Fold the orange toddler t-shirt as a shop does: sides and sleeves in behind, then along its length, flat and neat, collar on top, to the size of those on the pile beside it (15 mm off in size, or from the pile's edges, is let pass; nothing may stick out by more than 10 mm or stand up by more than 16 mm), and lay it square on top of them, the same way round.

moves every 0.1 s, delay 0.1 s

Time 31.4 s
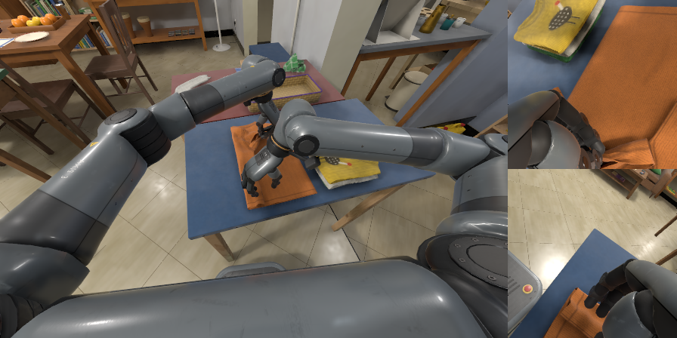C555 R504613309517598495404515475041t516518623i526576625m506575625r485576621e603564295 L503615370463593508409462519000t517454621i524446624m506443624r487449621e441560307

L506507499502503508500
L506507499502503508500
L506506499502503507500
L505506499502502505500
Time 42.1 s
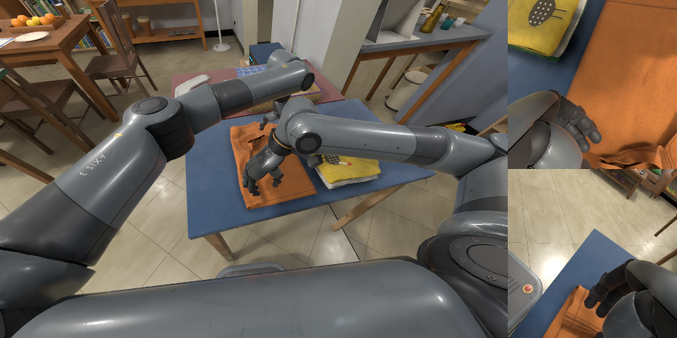C555 R505611309517598495404515475041t516518623i526576625m506575625r485576621e604563294 L507611370446582515421443523029t517476624i526430625m506430625r485430621e456554307

R511491505500501502500t501501500r500499500 L487500504499502498500
R513490506501501502500m500499500 L485499504498503498500
R515489507501500502500t501500500m500499500 L485499504498503498500
R515489507501500502500t500504500i500497500r500499500 L485500503499502498500
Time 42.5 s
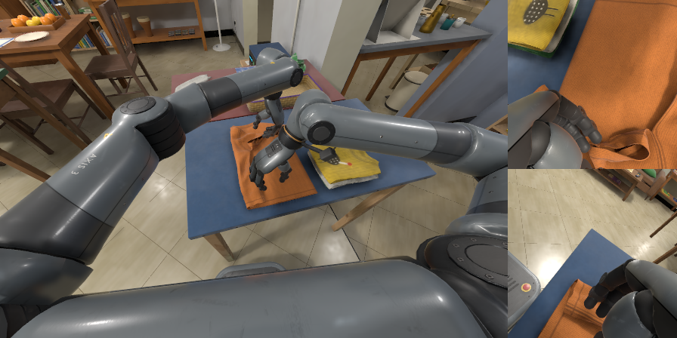C555 R510607312514599496404513476040t517519623i526575625m506575625r485575621e608559290 L501611372449584516420446528029t517476624i526430625m506430625r485430621e451554307

R515489508500501502500t500501500i500499500m500499500r500499500 L485500503499502498500
R515490508500501502500t500505500i500497500m500498500 L485499503498503498500
R515490509t500499500i500499500m500499500r500499500 L486499501498503498500
R516491509501501501500t500499500i500501500 L486500500499503498500
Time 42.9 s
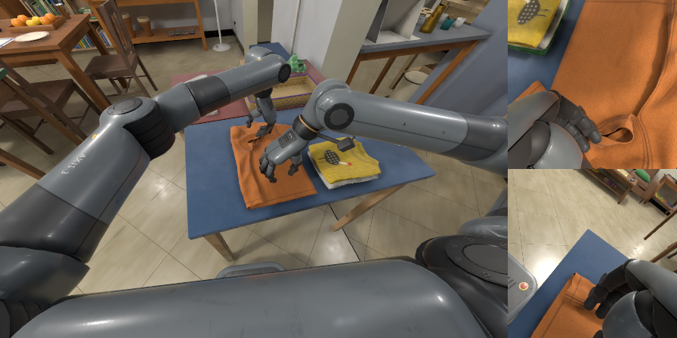C555 R517603315511599497403510477035t517522623i526572625m506573625r485574621e612554285 L495611373452586516420450532029t517476624i526430625m506430625r485430621e445555308

R515492509501501502500t500499500i500501500r500499500 L486500500499503498500
R515492509 L485501500498502498500
R516493509500501502500r500499500 L485502499497502498500
R516494510t500504500i500497500m500498500 L485505498497503498500
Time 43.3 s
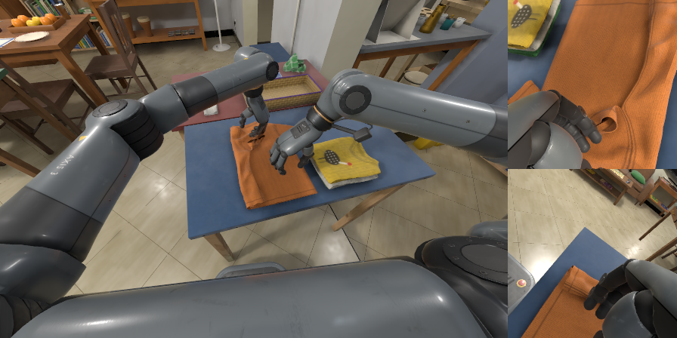C555 R524599320509600498403508478037t517520623i526573625m506573625r485573621e615550280 L489611373455588516419453536029t517476624i526430625m506430625r485430621e439556308

R516494511501502501500t500501500i500499500m500499500r500499500e503489492 L485507498497503498500
R515494511501502501500t500505499i500497499m500498499e504488490 L488509499498503498500
R516493511500502501500t499500500i500499500m500499500r500499500 L493510498498502499500
R516494511500502501500t500499500i500501500 L500510496
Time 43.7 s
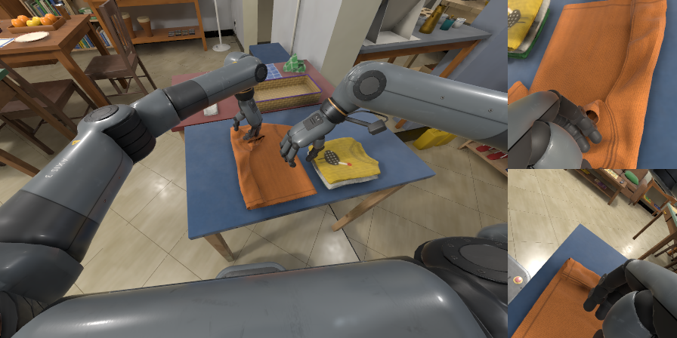C555 R530597324506600499402506481031t517524623i526570624m506571624r485572621e617545276 L483615372459590514420457541029t517476624i526430625m506430625r485430621e434558307

R516494511500503501500m500501501 L506508494e500501500
R516495511500503501500i500501500m500500501 L509506492e500500500
R516495512500502501500m500499500r500499500 L510502491
R516495513501502501500t500504500i500498500m500498499 L512501490
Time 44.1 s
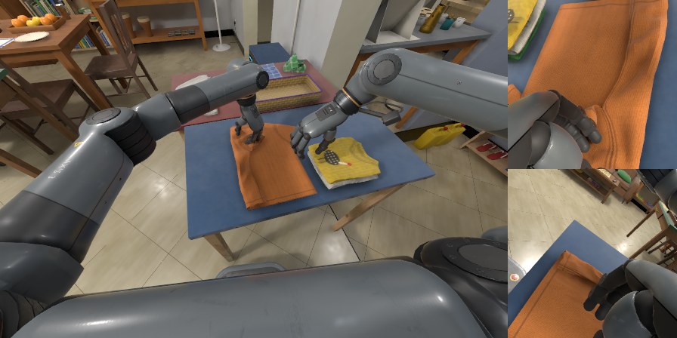C555 R537594329504600498401504485033t517522623i526572625m506572625r485572621e618543273 L486618369459590514420457542029t517476624i526430625m506430625r485430621e434560307

R515495513501502501500t500501500 L512501490
R515496513500502501500t500504500i500498500m500498500 L512500489
R514497513500502501500t500499500m500500501r500499500 L512500489
R514497514500503501500 L511500490
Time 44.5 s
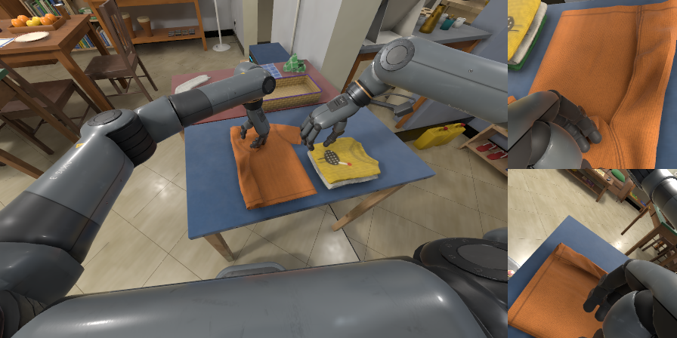C555 R544592335502600499401502488028t517525623i526570624m506570624r485571621e618542271 L491618365459590514420457542029t517476624i526430625m506430625r485430621e434560307

R513498514501503501500t500499500m500499500 L511500490
R512499514501502501500m500500499 L512499490
R511499514500502501500t500501500i500499500m500499499r500499500 L512499490
R511499515500503500500t500503500i500498500m500498500 L511500490
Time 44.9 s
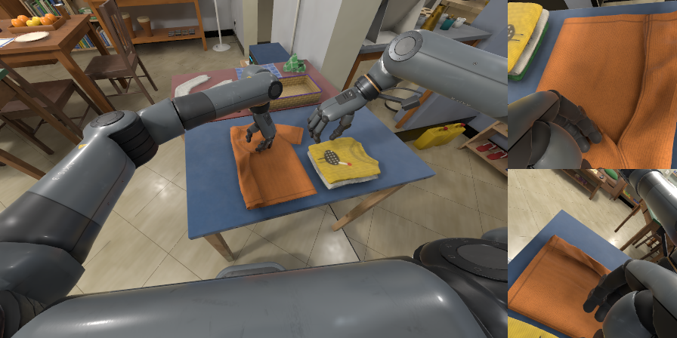C555 R550592342500600500400500492029t517524623i526569624m506569624r485570621e618544272 L497618360459590514420457542029t517476624i526430625m506430625r485430621e435561307

R511500516500504500500t500501500i500499500m500499500r500499500 L510500490
R509500516500504500500t500503500i500498500 L510500491500499499500
R509500516500504500500t500508498i500495499m500498499r500499500 L510499491500499498500
R509500517500504499500t500501500i500499500m500499500 L509496492499497497500
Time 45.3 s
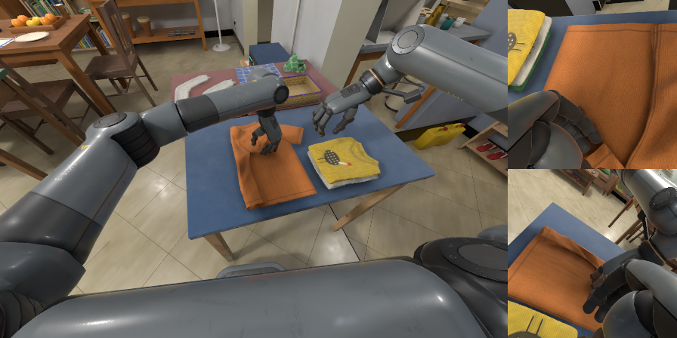C555 R554592349500600499400500497025t517527623i525567624m506568624r485569621e617545274 L501618356459590514419457541029t517476624i526430625m506430625r485430621e435562307

R507500518501504499500t500504499i500498500m500498500r500499500 L508493493499496496500
R506499517501504500500t500496501i500502501m500500501 L506490493500496496500
R505500514500503500500 L505489493500496496500
R504500512500503500500m500501500 L505489495500496497500e496495501
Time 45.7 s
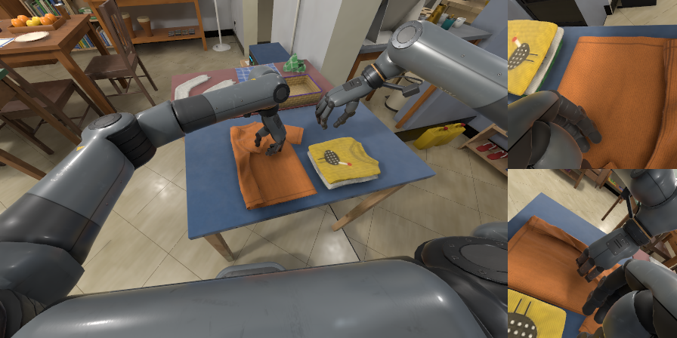C555 R557592357500600500400500503023t517528623i525566625m506567625r486568621e615549279 L505614353464593511415463536029t517476624i526430625m506430625r485430621e432562307

R504500509 L504491496500497498500
R502500506500501500500 L502494497500498498500
R501500504 L501496498
hold
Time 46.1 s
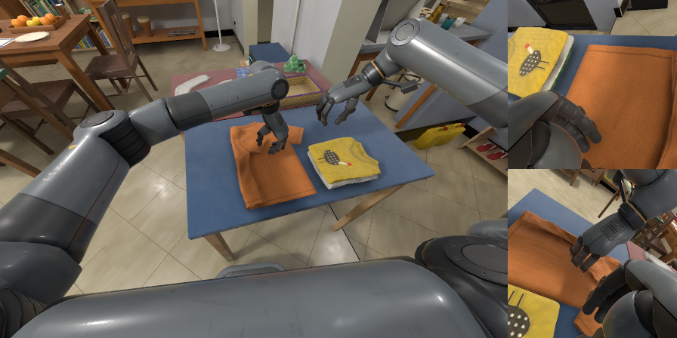C555 R558592360500600499400500505024t517526623i525567625m506567624r486568621e614550281 L506611351466594510412465533029t517476624i526430625m506430625r485430621e431561307

hold
hold
R499500500500501500500 L501499499500499500500
R498500501 L503499498500498499500
R497502503500501500500 L505498496500498498500
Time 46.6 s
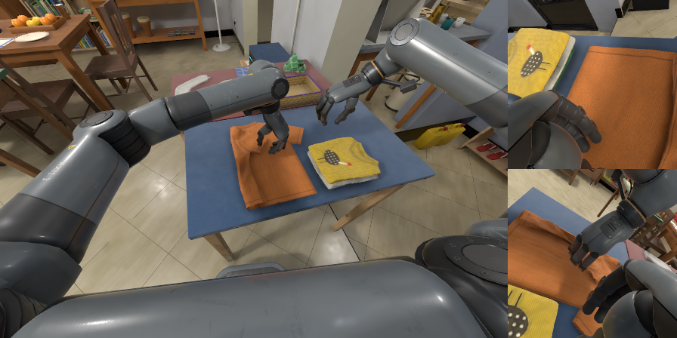C555 R558592360500600499400500506024t517526623i525567625m506567624r486568621e614550281 L507611351467594509412465533029t517476624i526430625m506430625r485430621e431561307

R496503504501501500500 L506497494499497498500i500501500
R494504505501502500500 L509497491499495498500
R493506506500503500500 L512496489500495497500t500499500m500501500r500501500
R492507508500503500500 L514496487500494496500
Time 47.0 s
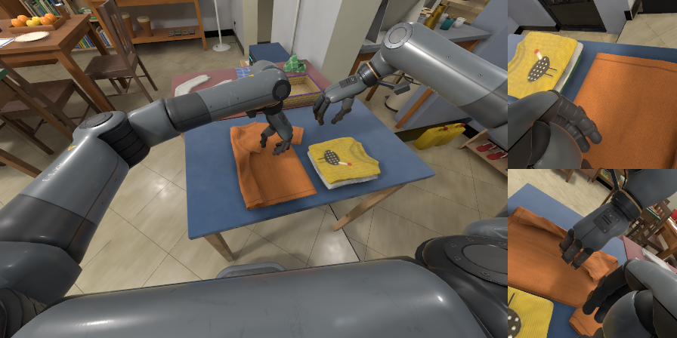C555 R556593362500600500400500509024t517526623i525567625m506567624r486568621e614551282 L510610348469595507409468528029t517476624i526431625m506430625r485430621e430561306

R491508509500503500500i500499500r500499500 L515496485500492495500
R490509509500504500500i500500499m500499500 L515496485500492495500
R491510508500504500500 L515497484500492495500i500501500
R491510508501503500500 L516498484500492495500
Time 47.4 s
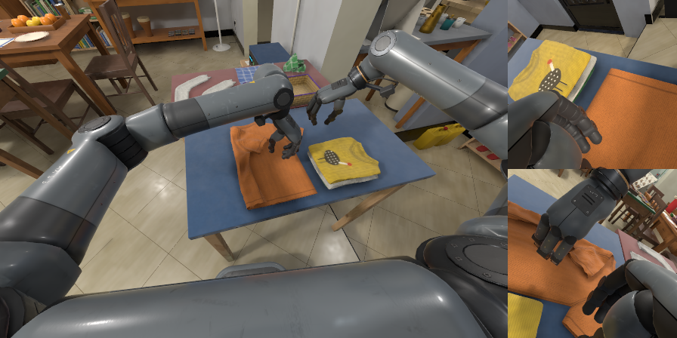C555 R552597366500600500401500514024t517526623i525566624m506567624r486567621e612554285 L517608342475597504405475518027t517475624i525431625m506431625r485431621e429563306

R492510508501503500500t500501500 L516498484499492495500t500499500m500501500r500501500
R492510508500504500500 L516499483499492495500
R493511507500504500500i500500501 L515499484500492495500e495503498
R492511507501504500500 L515499484500492494500
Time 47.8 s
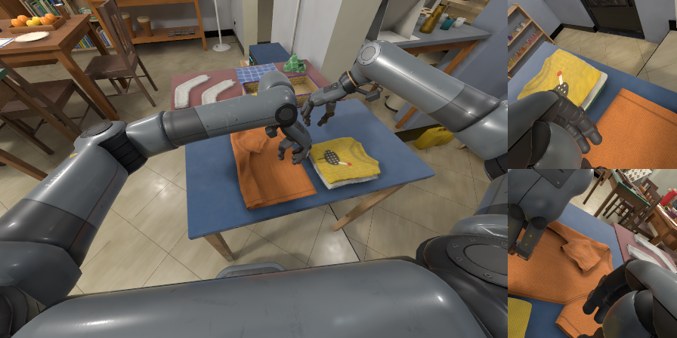C555 R549602370500600500402500519023t517527623i525567624m506567624r486567621e610557288 L524608334482598500402482506026t517474624i525432625m506432625r486432621e428566305

R493511507501503500500 L515500483500492495500i500501500
R493512506500503500500 L515502482500492495500
R494512506500503500500 L516502482500492495500t500499500r500501500
R494512506501503500500e497502504 L516505482500492496500m500501500
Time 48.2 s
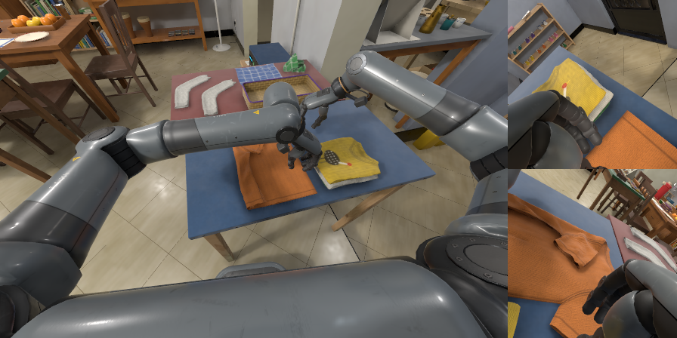C555 R545608373500600500403500525023t517527623i525567625m506567624r486567621e607560290 L532608326491600499401490492025t517474624i525433625m506432625r486432621e427569304

R494513506501503500500 L516507481501492496500i500501500
R496513505500502500500 L514509483501492496500
R496513504500502500500 L511510485501492496500
R496512504500502500500 L508511489500494496500
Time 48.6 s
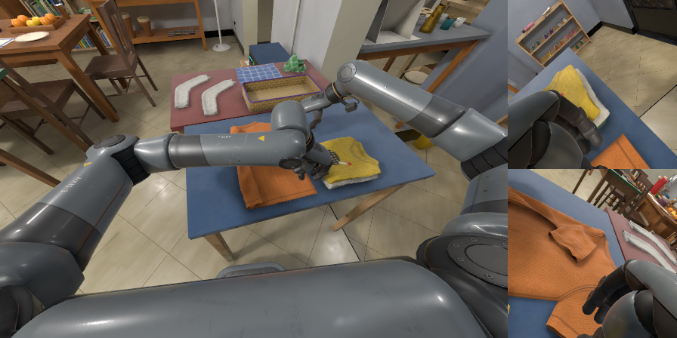C555 R544612375500600500404500528023t517527623i525567625m506567624r486567621e606561292 L538611320495600499402495481024t517474624i525434625m506433625r486433621e428572303

R496511503500502500500 L505511493500496497500
R497509503 L503511496501497498500
R498507502500501500500 L502510497
R499505501 L501507498
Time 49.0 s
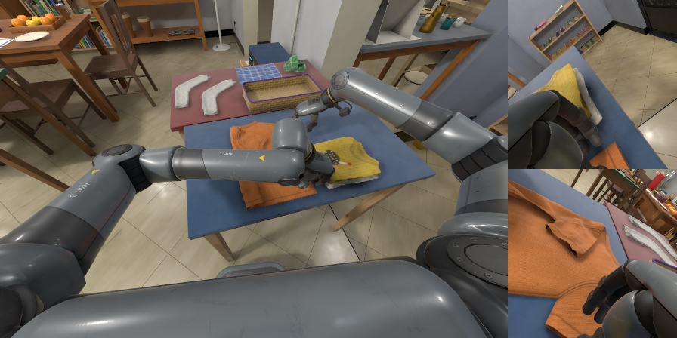C555 R542617377500600500405500530023t517527623i525567625m506567624r486567621e605563293 L540616317499600500403499475024t517474624i525434625m506433625r486433621e428577301

L500505499500500499500
hold
R499500500
hold
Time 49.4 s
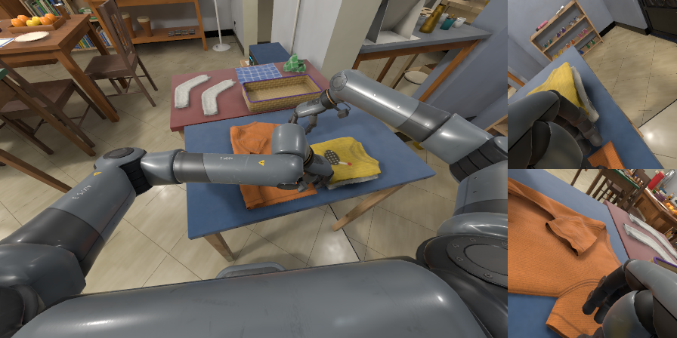C555 R542618377500600500405500530023t517527623i525567625m506567624r486567621e604564293 L541618316500600500403500475024t517474624i525434625m506433625r486433621e428579301

R500500500
hold
R500501500 L501501501
R500502500 L501502501
R499503500 L501502501
R499503500 L501503501
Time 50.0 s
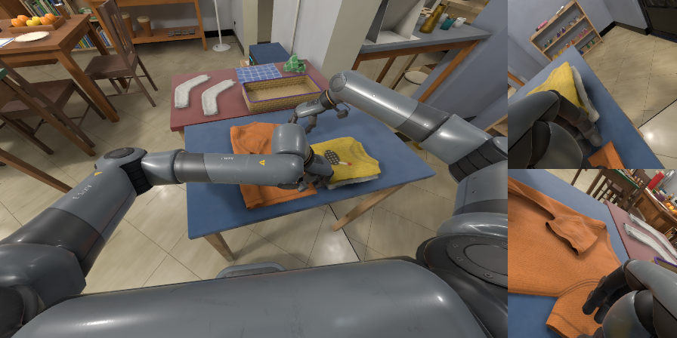C555 R542618377500600500405500530023t517527623i525567625m506567624r486567621e604564293 L541618317500600500403500475024t517474624i525434625m506433625r486433621e428579301

R499503500 L501503501
R500503500 L501503501
R500504500 L500502500
R500504500 L500502500
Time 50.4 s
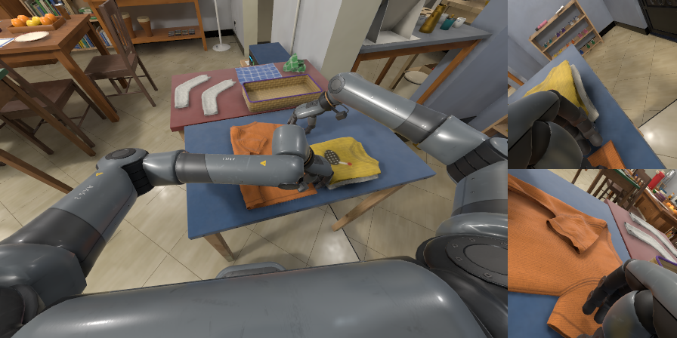C555 R542620377500600500405500530023t517527623i525567625m506566624r486567621e604565293 L541620317500600500403500475024t517474624i525434625m506433625r486433621e429579301

R500503500 L500503500
R500503500 L500503500
R499503500 L500503500
R499503500
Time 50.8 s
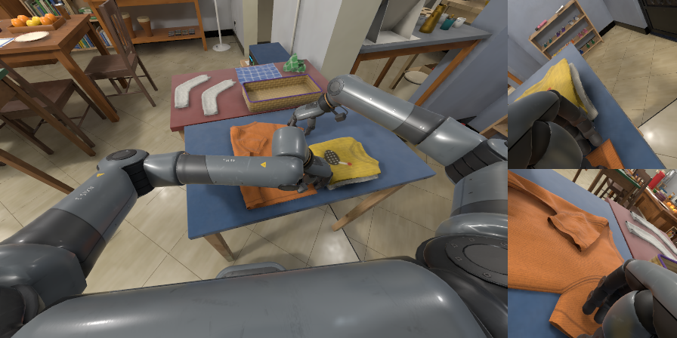C555 R542621377500600500405500530023t517527623i525567625m506566624r486567621e604566293 L541621317500600500403500475024t517474624i525434625m506433625r486433621e429580300

R500503500 L500502499
R500503500
R500503500 L500502500
R500504500 L500502500
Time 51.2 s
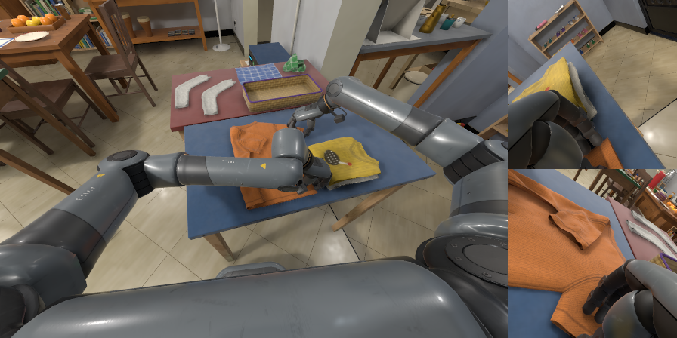C555 R541623377500600500405500530023t517527623i525567625m506566624r486567621e603566294 L541622317500600500403500475024t517474624i525434625m506433625r486433621e429581300

L500502500
R501504500 L500502500
hold
Rt500501500i500499500m500499500r500498500 L500502500t500498500i500501500m500502500r500502500
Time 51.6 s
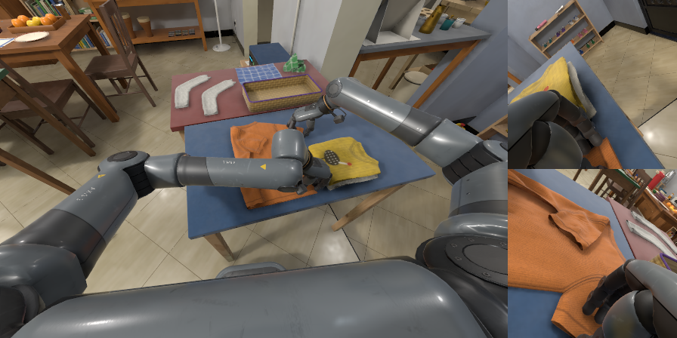C555 R541623377500600500405500530023t517527623i525566625m506566624r486567621e603567294 L541622317500600500403500475024t517473624i525434625m506433625r486433621e429581300

R500504500t500506499i500496499r501494500 L499503500t500493498i500504499r501507500
Rt501513497i499492498m500497499 L498503500t501485496i499508498m500504499
R500504500t501518494i499489497m500495498 Lt502480494i499511497m500505498
R499504500r500497500 L498502500r500502500
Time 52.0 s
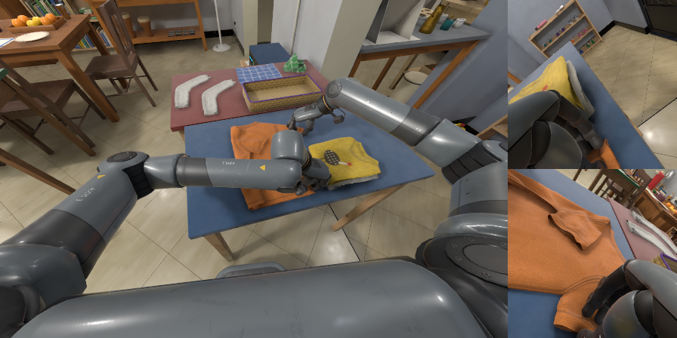C555 R541623377500600500405500530010t518536622i525561623m506564623r486562621e603567294 L541623317500600500403500475009t517464621i525440624m506436624r486439621e429581300

R499503500t501509497m500497499 L498502500i500506498m500504499r500502500
R499503500i500496499m500498500r500498500 L497502500t501493498r500503500
R498503501m500498500r500498500 L497502500i500506498
Rt501506498i500495499m500497500 L497503500t501493498i499507498m500502500r500502500
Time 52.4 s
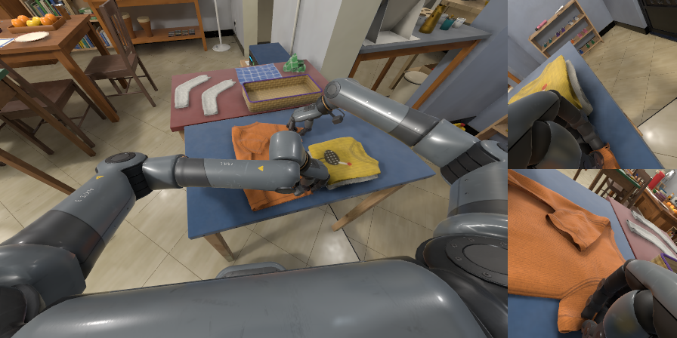C555 R540623378500600500405500531000t518543619i524557622m506560622r486559621e603567294 L540623317500600500403500475000t518457620i525442623m506441623r486442621e427581300

R498504501t501507498r500498500 L497503500t501493497m500502500
Ri500494499m500498500r500498500 L497503500t501492497i499508498m500502500r500502500
R498504500t501508498m500498500r500498500 L497503501i499509498m500502500
R498504500m500498500 L497504501
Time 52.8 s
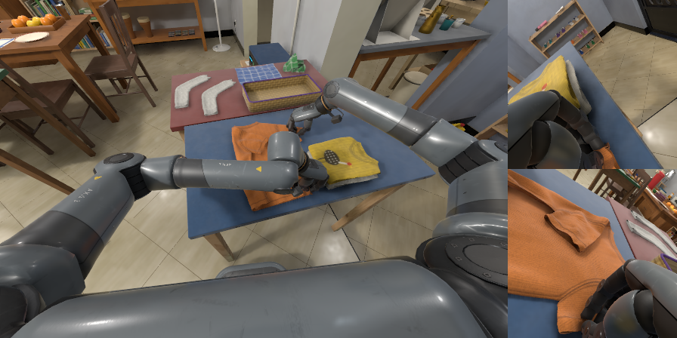C555 R540623378500600500405500531000t518542620i524556623m506558622r487557621e602567295 L539623317501600500403501475000t518457620i524442624m506442623r487444621e427582300

R497505501t501509497i499494498m500498500r500498500 L497504500t501491497i499509497m500503499r500502500
Rt501510497i499493498m500497500 L496504500t501490497i499509497
R498504500r500498500
R499504500t501511496 Lm500503499r500501500
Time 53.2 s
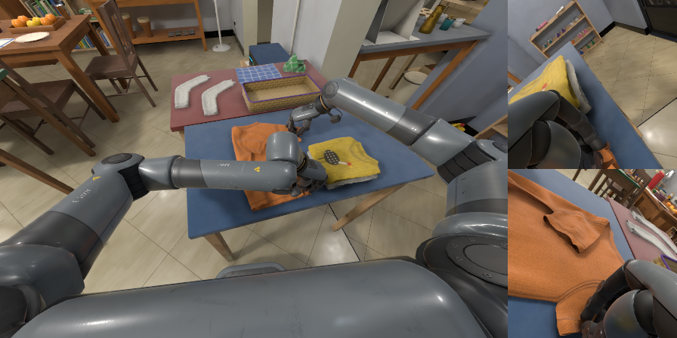C555 R539623378500600501405500531000t517542621i524555623m506556623r487555621e602567295 L538623317501600500403501475000t517457621i524443624m506443623r487446621e426582299

Ri499492497m500497499r500498500 Lt502490496i499511496r500501500
Rt502512496 L499503501
Lr500501500
L499504501
Rt502512495i499491497m500496499r500499500
hold
Lt502489496
Rt502513495r500499500
Ri499491497 Lm500503499
R500504500
R499503500500499499500 L499503501r500501500
R499501500i499491496m500496498 L498502501500500500500m500504499
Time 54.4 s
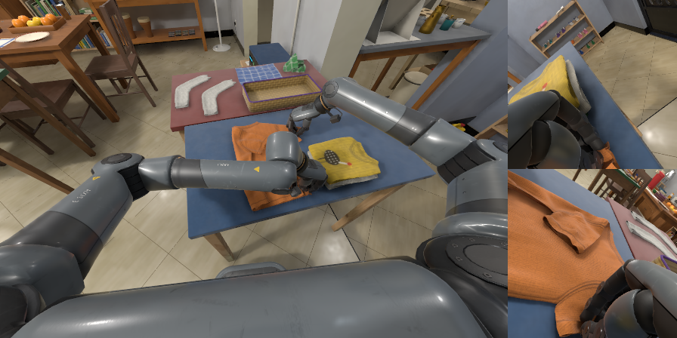C555 R539623378500600501405500531000t517542622i524554624m506555624r487551621e602567295 L538623316501600500403501475000t517456621i524442624m506443623r487447621e426582299

R498499500499498498500 L498501501
R497496500499496498500 L498500501500500499500i499512496
R496493499499495497500 L498498501501500498500
R496490499499495497500 L498496500501500498500t502488495
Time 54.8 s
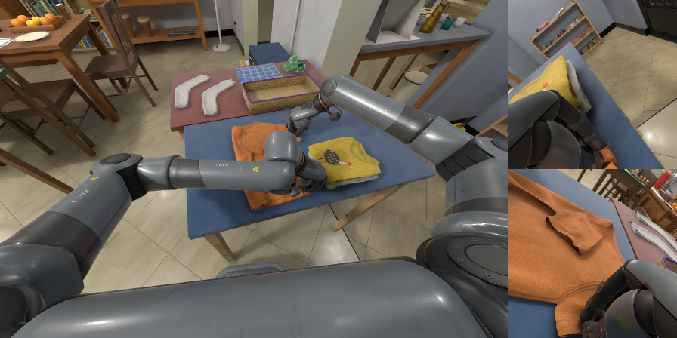C555 R538622378502600500404502527000t517542622i524555624m506555624r487551621e601567296 L538623316502600500403502475000t517456621i524443624m506444624r487448621e425582299

R495488499499494496500 L497495499501500497500r500501500
R492487498499493496500 L497494499501500497500
R490486498499492495500 L496494499501500497500
R488487498499492495500 L496494499501500496500
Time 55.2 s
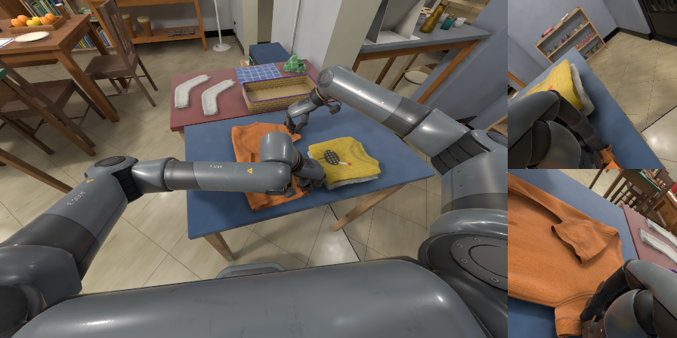C555 R536617377508600499402508518000t517542622i524555624m506555624r487551621e599565299 L537621316506600501403506475000t517457621i524443625m506444624r487448621e422582298

R487487497499492495500 L495494498501500496500
R485488496500491495500 L494494498501500496500
R484488496500491494500 L494495498501500496500m500504498
R482489495500491494500 L494495498501500496500
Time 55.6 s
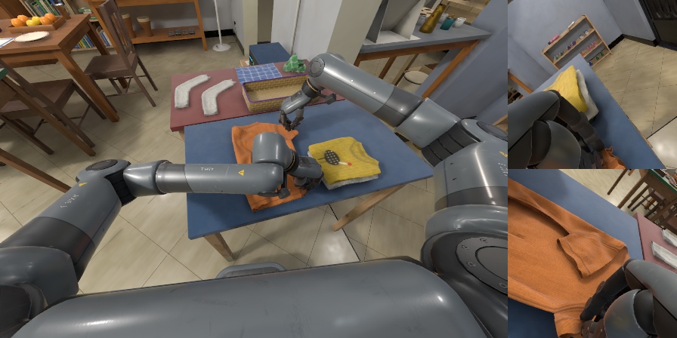C555 R530611376516599500401516504000t517543622i524555624m506555624r487551621e592562305 L535618315512599503404513475000t517457621i524443625m506444624r487449621e417584295

R482490495500491495500 L493496498501500496500
R481492495500491495500 L493496498501500496500
R481493495500491494500 L493497498501500496500
R480495495500491494500 L493498497501500496500
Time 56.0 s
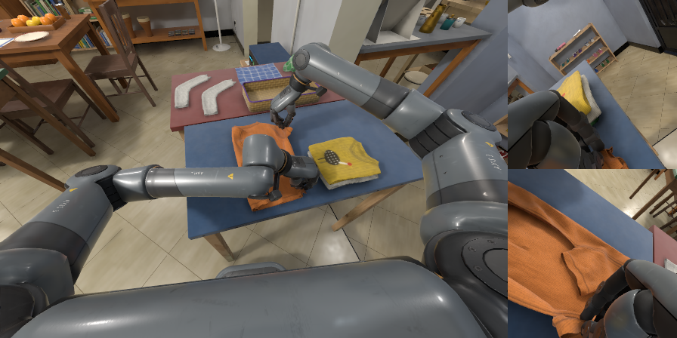C555 R522607374524597503404524490000t517543622i524555624m506555624r487551621e586560309 L532616315518598505405519475000t517457621i524443625m506444624r487449621e412585292

R480496495501491495500 L492499497500500496500
R480498495501491495500e485494508 L492499498500500495500
R480500494501491495500 L492499498501500496500
R479500494502492495500 L493500497501500496500
